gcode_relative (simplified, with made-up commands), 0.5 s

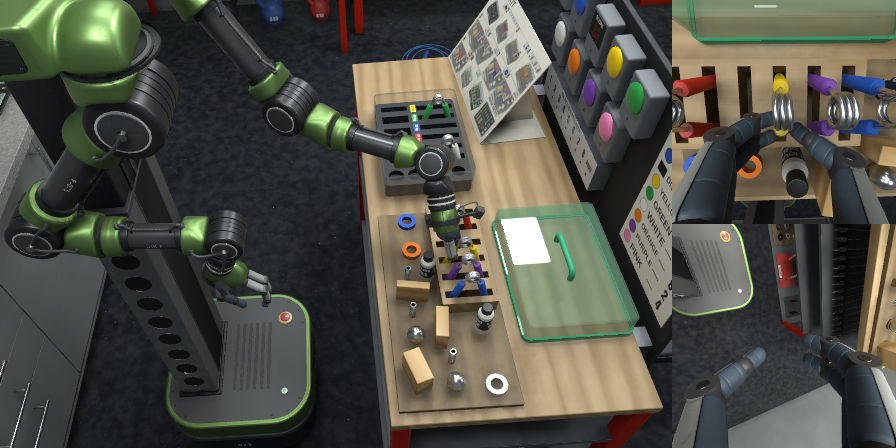R 171 -226 957, 35 -2 -94, 94 -4 35, 40, tips 0 -29 145, 12 28 146, -12 28 146. L 631 -119 949, 25 -2 -97, -10 -100 0, 12, tips 0 14 146, 12 -15 147, -12 -15 146. Base. Camera 390 -930 2077, -2 63 -78, 100 -4 -6

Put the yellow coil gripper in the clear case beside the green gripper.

T1 G91 G1 X0.0 Y0.0 Z0.0 A0.0 B0.0 C0.0 S39.8
T2 G91 G1 X0.2 Y0.0 Z0.1 A0.0 B0.0 C0.0 S0.0
T2 M100 (thumb) 0.0 -20.2 -10.6
T2 M100 (index) 0.0 16.4 -7.9
T2 M100 (middle) 0.0 15.1 -6.7
